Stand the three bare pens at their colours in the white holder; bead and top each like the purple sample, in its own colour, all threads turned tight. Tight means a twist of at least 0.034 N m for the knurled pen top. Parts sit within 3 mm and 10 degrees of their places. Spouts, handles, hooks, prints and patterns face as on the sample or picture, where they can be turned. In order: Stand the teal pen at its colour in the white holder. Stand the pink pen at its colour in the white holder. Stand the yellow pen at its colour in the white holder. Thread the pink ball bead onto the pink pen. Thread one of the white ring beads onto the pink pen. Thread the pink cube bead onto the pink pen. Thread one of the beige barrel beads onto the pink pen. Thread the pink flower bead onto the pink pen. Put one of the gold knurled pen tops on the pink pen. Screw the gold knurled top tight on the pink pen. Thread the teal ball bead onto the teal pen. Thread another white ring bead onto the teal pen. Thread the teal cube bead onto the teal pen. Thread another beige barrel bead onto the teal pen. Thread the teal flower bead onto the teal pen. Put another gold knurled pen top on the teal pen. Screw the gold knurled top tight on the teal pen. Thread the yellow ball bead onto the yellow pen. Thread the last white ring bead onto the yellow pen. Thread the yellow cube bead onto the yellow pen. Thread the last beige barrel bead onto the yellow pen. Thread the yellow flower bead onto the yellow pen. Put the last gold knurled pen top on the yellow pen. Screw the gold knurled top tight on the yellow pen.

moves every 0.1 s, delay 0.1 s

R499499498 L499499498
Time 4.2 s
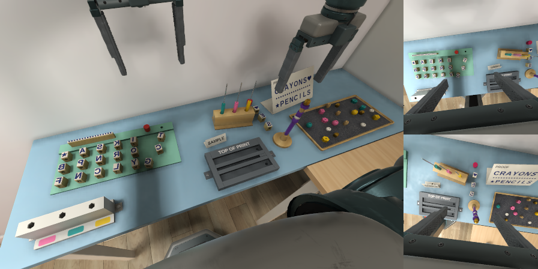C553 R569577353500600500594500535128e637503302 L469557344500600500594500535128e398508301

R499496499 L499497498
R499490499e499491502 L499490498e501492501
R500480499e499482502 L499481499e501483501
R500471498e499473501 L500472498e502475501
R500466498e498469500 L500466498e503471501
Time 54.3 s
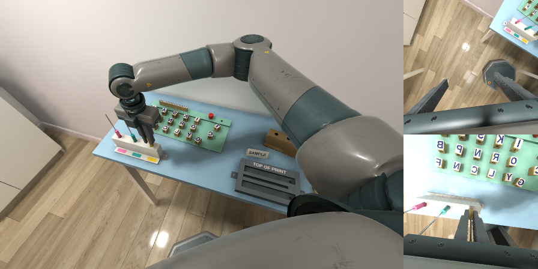C553 R449635341500600500596500471011e533562360 L361564277500600500593500535128e337534204

hold
hold
hold
R502499499500500500521
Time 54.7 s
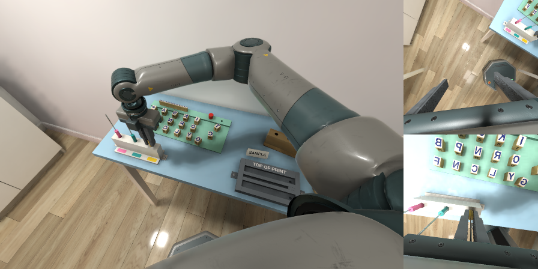C553 R449637341500600500596500471011e533562360 L361564277500600500593500535128e337534205

hold
hold
R501499500
R501497500
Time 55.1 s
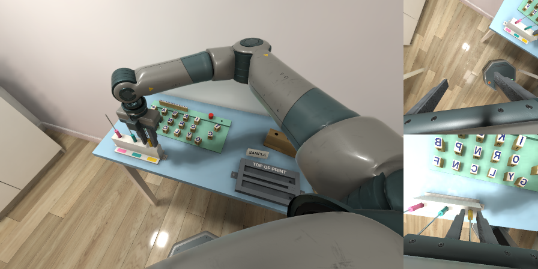C553 R450637341500600500596500471032e533562360 L361564277500600500593500535128e337534205

R501489500
R501477499
R501459499
R501443499
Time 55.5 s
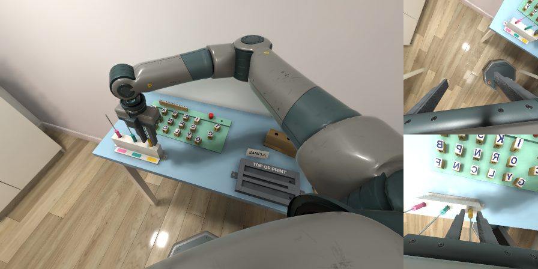C553 R450632341500600500596500471032e533561360 L360564277500600500593500535128e337534204

R501428499
R505421499
R522427500500501499500e515454501
R543440502500503499500
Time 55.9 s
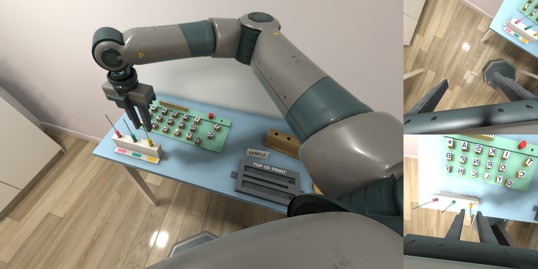C553 R451607341500600500596500471032e534544361 L361564277500600500593500535128e337534205

R565461501500507500500
R579479499500511500500
R587492495500514500500
R589498492499517499500
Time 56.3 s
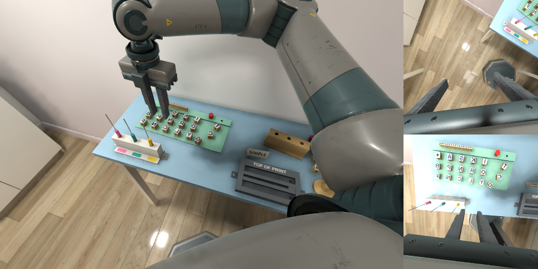C553 R473597341499600501592501461032e556538362 L361564277500600500594500535128e337534205

R588499490499518499500e583499490
R588500489499519499500
R589500489500519499500
R590501489499520499500
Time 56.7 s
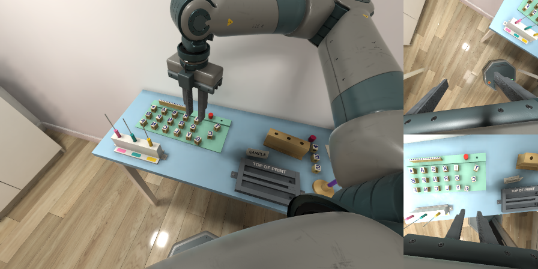C553 R498596339499600501584501445032e577537360 L360563277500600500593500535128e337534205

R590501489499520499500
R589501489499519499500e591505454
R589501489499519499500
R588501489500519499500
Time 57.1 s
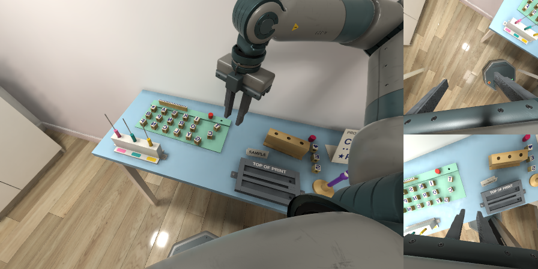C553 R530596336499600500568501427032e614540344 L360563277500600500593500535128e336534204

R589501489500520499500
R589500488500520499500
R589500489499519500500
R588500489499519500500
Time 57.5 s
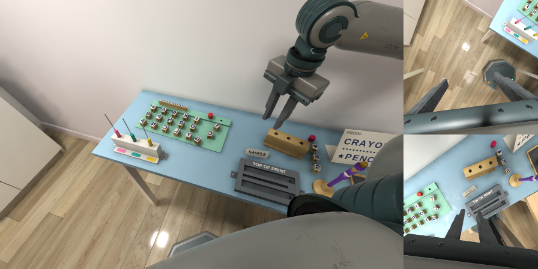C553 R558596333499600500550501414032e641545318 L360563277500600500593500535128e336534205

R588500489500519499500
R588500488500519499500
R587501485500519499500e532516405 Le500499502
R585502480500519499500
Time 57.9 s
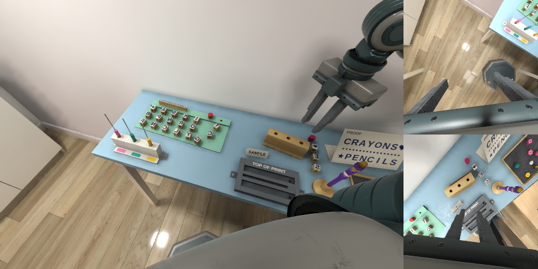C553 R587596330499600500531500405032e657550286 L360563277500600500593500535128e336534205

R583506473500519499500e516505402
R581511467500519499500e508486397 Le500499501
R579517463500520498500e500477399
R577521461500520498500e493480406
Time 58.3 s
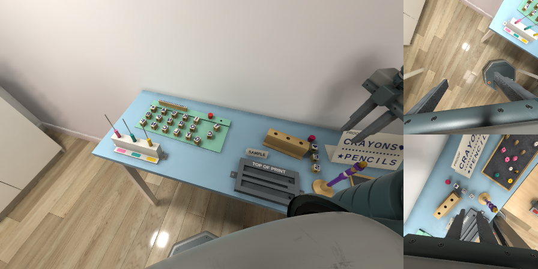C553 R613600321499600500510500400032e661549252 L360564277500600500594500535128e336534205

R573528461500519498500e489492415
R570534461500519499500e485501427
R567541462500519499500e484508436 Le500498499
R565546461500519499500e483513444 Le500498498
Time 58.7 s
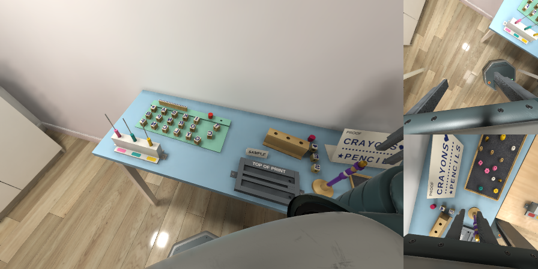C553 R637610309499600500487500401032e657547227 L360563277500600500593500536128e336534206

R562549461500519499500e483515452 Le500496497
R561551461500518499500e484516460
R559552462500517499500e485517465
R558552463500514499500e487519473
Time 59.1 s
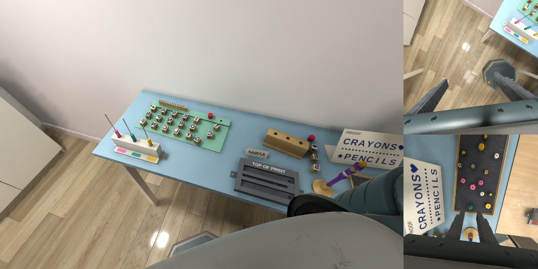C553 R657627297499600500467500406032e652553213 L360564277500600500594500535128e336534206

R551551467500510499500e489521479
R543549472500507499500e492522487
R528541482e495518493
R515532490e499506499
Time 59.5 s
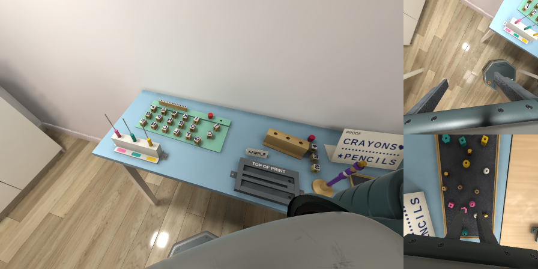C553 R672643287499600500458500409032e649560207 L360564277500600500593500535128e336534206

R505520497e501498501
Re502496503
hold
R500500500
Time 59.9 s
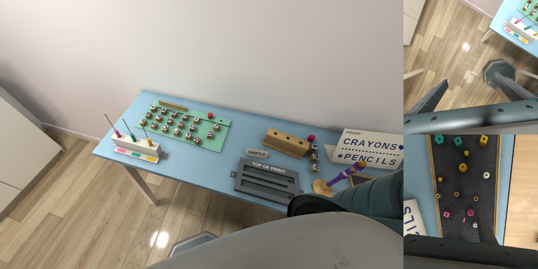C553 R673648286500600500458500409032e649560208 L360564277500600500593500535128e336534206

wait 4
R499500500
hold
R499500500
hold
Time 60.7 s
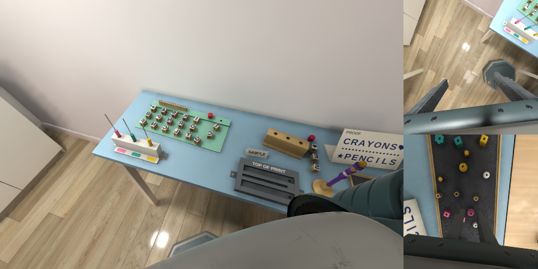C553 R673648286500600500458500409032e649560208 L360564277500600500593500535128e336534206

hold
R499505499
R499511499e502495503
R500516499e504489506
R500517499e506485510
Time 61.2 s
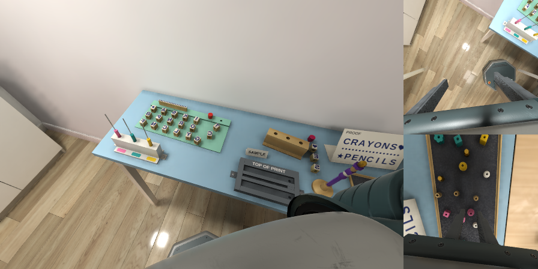C553 R673651287500600500458500409032e650559209 L360564277500600500593500535128e336534206

R500515499e505485508
R500512499e505486509
hold
hold
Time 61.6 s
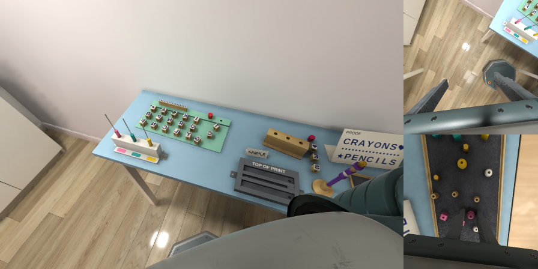C553 R673656286500600500458500409032e652554212 L360564277500600500593500535128e336534205

hold
hold
R500500499500500500485
hold
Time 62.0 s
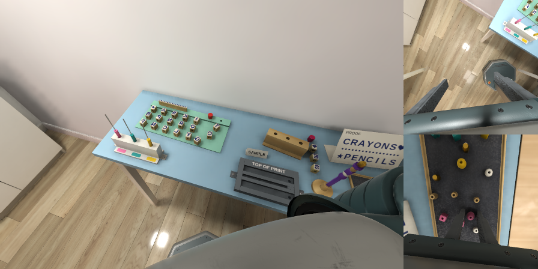C553 R673656286500600500458500409027e652554212 L360564277500600500593500535128e336534206

hold
R500500500500500500495
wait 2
R500489500
R499477500
R491460505e497480495
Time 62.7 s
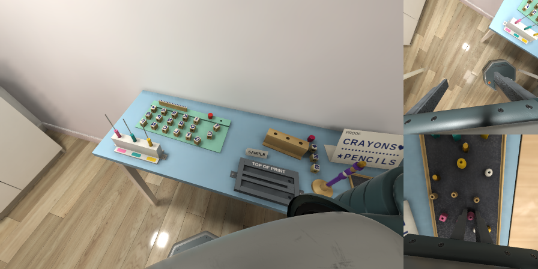C553 R673655286500600500458500409020e651552212 L360564277500600500593500535128e336534205

R480448511500498500500e498477497
R465442521500496500500
R452442528500493500500
R443444534500489501500e506476516
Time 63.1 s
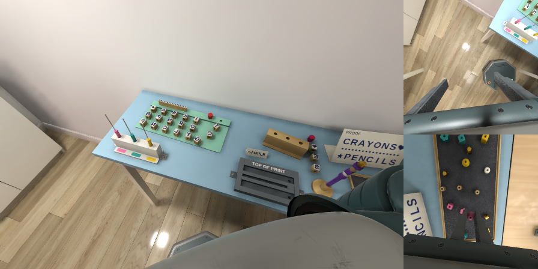C553 R666638291501600500460500408020e651543212 L360563277500600500593500536128e336534206

R439446536500486501500e508480524
R438447537500484501500e511485530
R437447537500484501500e512485538
R436448537500483501500e514490543
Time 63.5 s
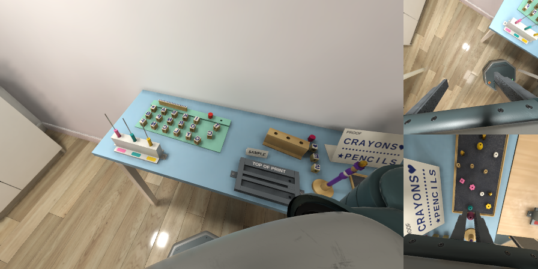C553 R649622301501600500472500404020e653538218 L360563277500600500593500535128e336534206

R435451536500483501500
R432455537500483501500
R429460537500483501500
R426467538500483501500
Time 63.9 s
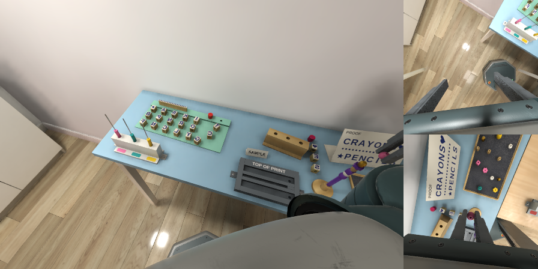C553 R625605315501600500492500400020e659535240 L360564277500600500593500535128e336534206

R423473538500483501500e506512597
R420480537500483501500e499521608
R419486536500483501500
R416492529500483501500
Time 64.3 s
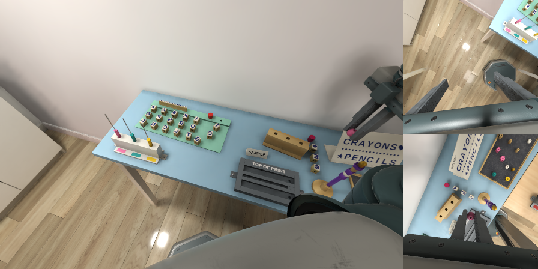C553 R600596327501600500512500401020e659540273 L360564277500600500593500535128e336534205

R414497521500483501500
R412499515500483501500
R411499512500483501500
R411499511500483501500e428528608
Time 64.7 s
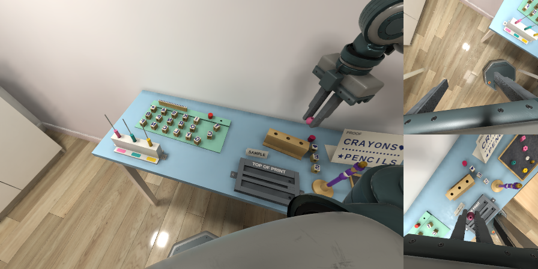C553 R572595334501600500531500405020e646551311 L360564277500600500593500535128e336534205

R410499510500483501500e422513597
R411499510500483500500e418495585
R411499511500483500500e418481572 Le500501503
R412499511501483500500e419471560
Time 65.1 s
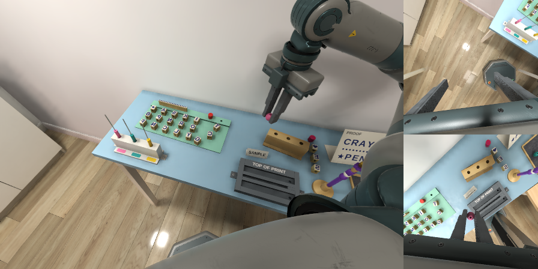C553 R543595338501600500548499412020e620552340 L360564277500600500593500535128e336534204

R412499511501483501500e416475551
R412499511501483501500e414484544
R412499511500483502500e414490536
R412500512500483502500e415485528
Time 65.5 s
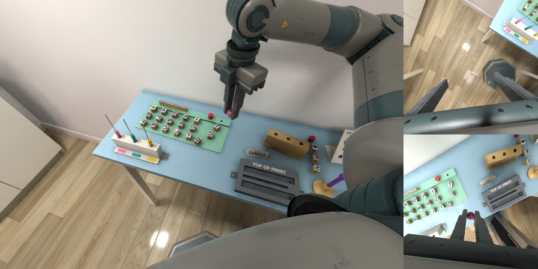C553 R514595342501600500564499423020e591546356 L360564277500600500594500535128e337535204

R412500512500483501500e415483521
R412499512501483501500
R412500512501483501500
R412499512501483502500
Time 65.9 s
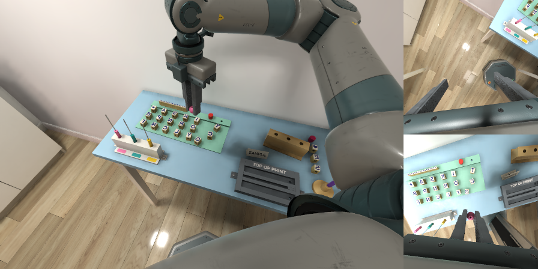C553 R489595345502600499576498435020e570541361 L360564277500600500593500535128e337534204

R412500512500484502500
R413500513500484502500
R413500513500483502500
R413500513501483502500
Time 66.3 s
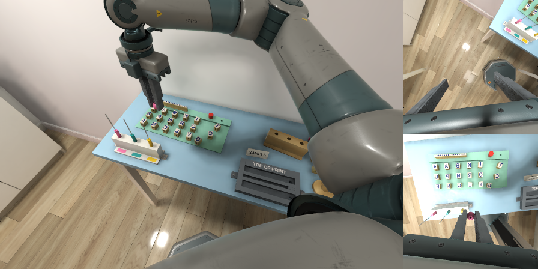C553 R456595349502600499588498453020e535540360 L360564277500600500593500536128e337534204

R413500512501483502500
R419501508501484502500
R428503503501486502500
R446506500501489502500
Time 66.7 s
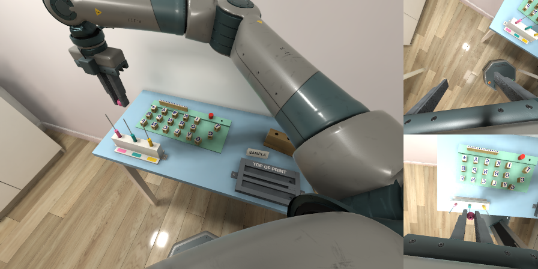C553 R428595352501600499595499470020e509540352 L361564277500600500593500535128e337534204

R464509500501492501500
R482507501
R494505502500498501500
hold
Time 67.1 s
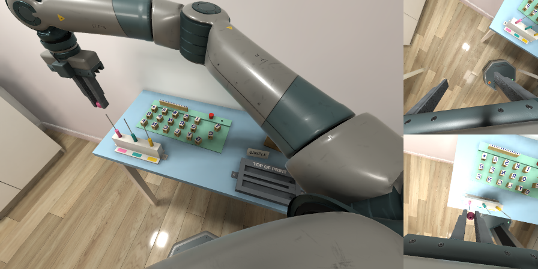C553 R415598352501600500598499479020e500541347 L361564277500600500593500535128e338534205

hold
hold
hold
hold
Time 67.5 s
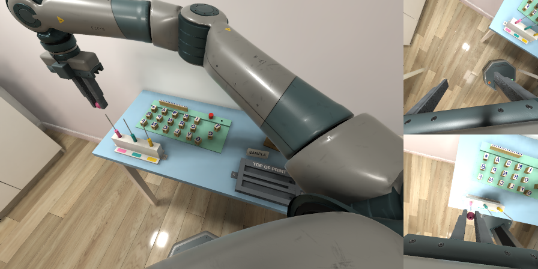C553 R415598352500600500598500479020e500541347 L361564277500600500594500535128e337534205

R502498499
R503498498
hold
hold
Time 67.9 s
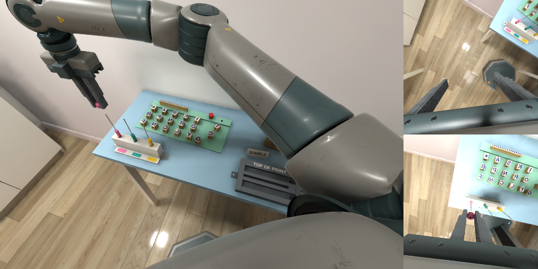C553 R415598352500600500598500479020e500541347 L361564277500600500593500535128e337534205

hold
R502499499
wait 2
R502505500
R502512500
R502518500
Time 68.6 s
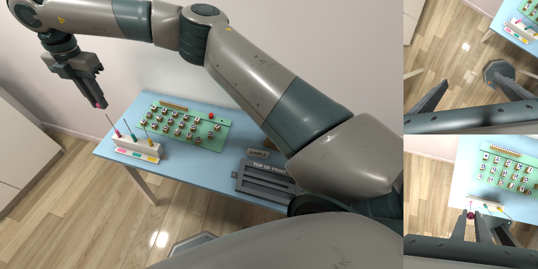C553 R415599352500600500598500479020e500542347 L361564277500600500593500535128e337534205

R502519499
R501516499
R501512499
R501508499
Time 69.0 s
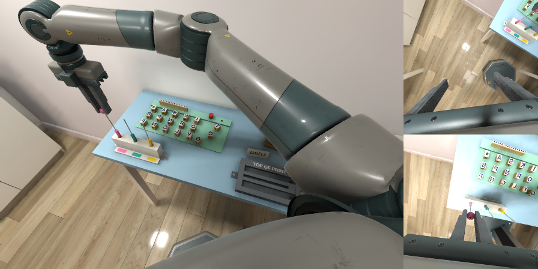C553 R415605352500600500598500479020e501545348 L361564277500600500593500535128e337534205

R502506499
R502504499
hold
hold
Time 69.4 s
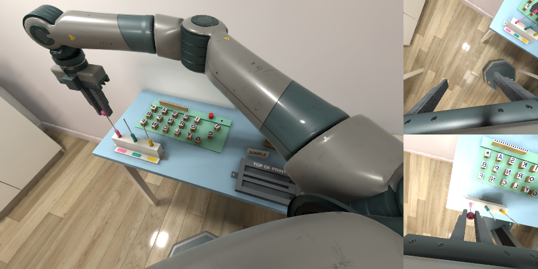C553 R415607352500600500598500479020e501546348 L361564277500600500593500535128e337534205

hold
hold
R502506499
R502514499
R502523499
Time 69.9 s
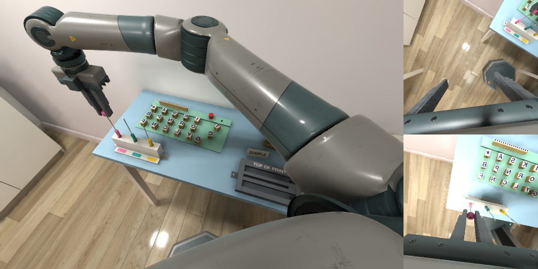C553 R415609352500600500598500479020e501547348 L361564277500600500593500535128e337534205

R501527499
R501529499
R502530499
R502530499
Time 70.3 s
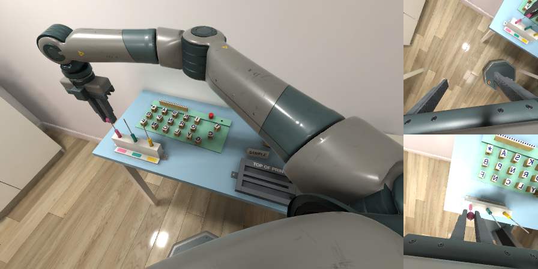C553 R415619352500600500598500479020e501553348 L361564277500600500593500535128e337534205

R502529499
R502524499
R502518499
R502510499
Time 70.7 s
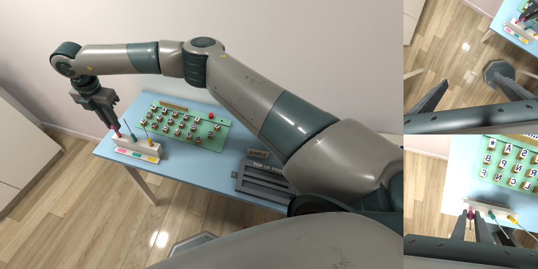C553 R415627352500600500598500479020e501558348 L361564277500600500593500535128e337534205

hold
R501500499
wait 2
R501499499500500500511
hold
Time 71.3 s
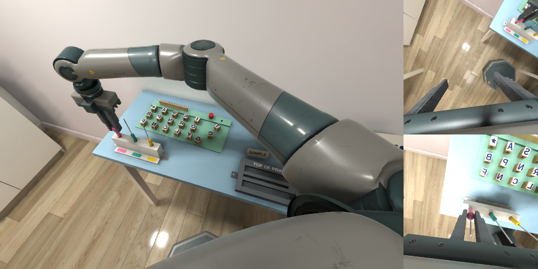C553 R415629352500600500598500479020e501559348 L361564277500600500593500535128e337534205

hold
hold
R502493499
R502484499
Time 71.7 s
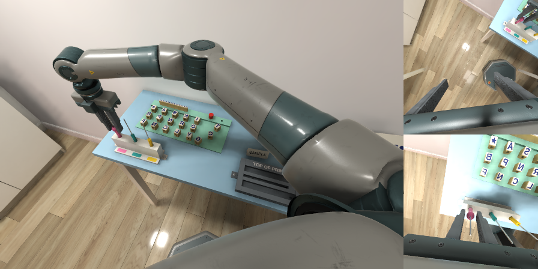C553 R415629352500600500598500479031e501558348 L361564277500600500593500535128e337534205

R502467500
R502450500
R506436500
R514427500
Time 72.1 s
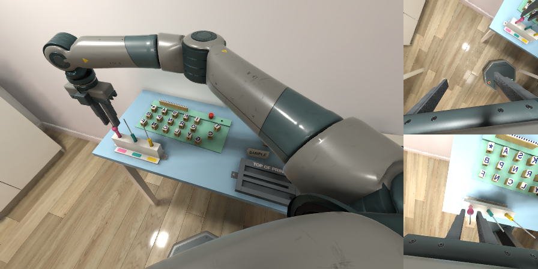C553 R416615352500600500598500479031e501551348 L361564277500600500593500535128e337534205

R533434501
R556453502500501500500
R575474501500502500500
R586489496499503500500
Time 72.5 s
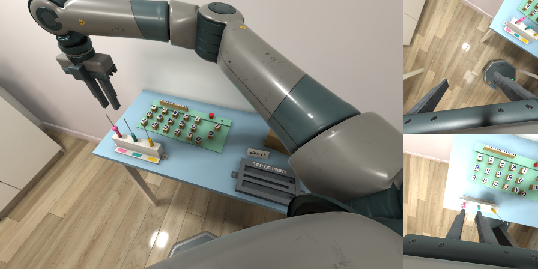C553 R430598353500600501598500478031e515541355 L361564277500600500593500535128e338534205

R590496492499503500500
R590500488499503499500
R590500487499504499500
R589501487499504499500
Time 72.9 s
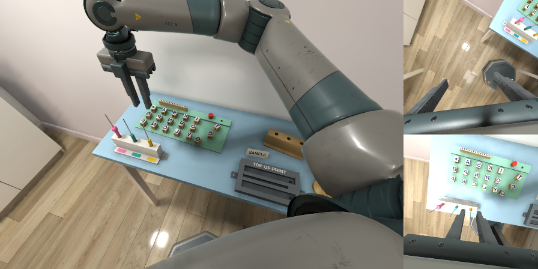C553 R458597350499600501597501474031e542542362 L360564277500600500594500535128e337534204

R590501487499504499500
R591501487499504499500
R591501487499504499500
R591501487499504499500e586502484
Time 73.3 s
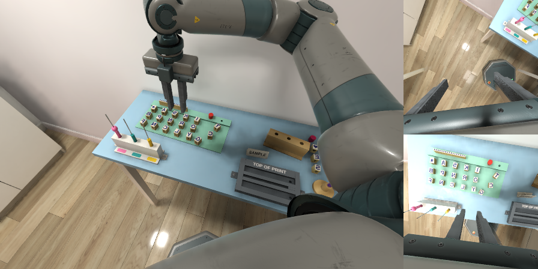C553 R483597347499600501596501471031e563543362 L360564277500600500593500535128e337534204

R590501487499504499500
R590500487499504499500
R590500486499503499500
R590501487499503499500
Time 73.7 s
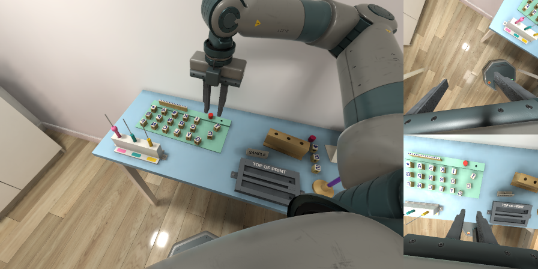C553 R515596343499600501594501466031e599544353 L360564277500600500593500535128e337534204

R590501487499504499497
R590501487499504499500e584505438
R590500487499504499500e581502429
R589500487500504499500
